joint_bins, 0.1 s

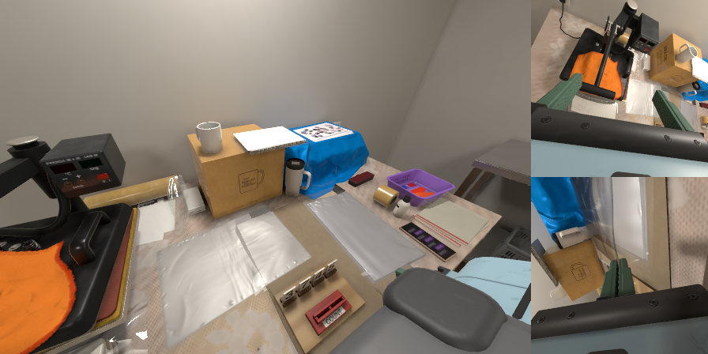R joints -17 -2 62 134 -99 59 41, 234 -492 82, 87 -1 -49, -49 1 -87, 2. L joints 45 105 41 112 114 -88 -139, 367 398 580, 75 -17 -64, -2 -97 24, 110. Torso joints 409. Base. Head -29 34. Camera 190 -42 574, 73 -40 -56, -48 -88 0

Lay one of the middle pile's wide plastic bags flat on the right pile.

127 130 130 132 127 129 134 1 128 128 128 128 128 128 128 255 128 128 128 128 128 128
